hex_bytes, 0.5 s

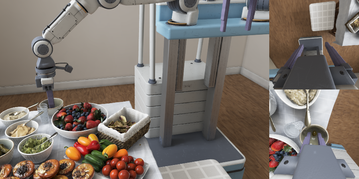R -324 463 822, 0 100 0, -30 0 95, 25. L 332 151 803, 0 100 0, -98 0 -22, 80. Camera 491, 0 42 91, 100 0 0

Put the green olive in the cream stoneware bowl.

8047FC37080180A7FF678800800800800800800000
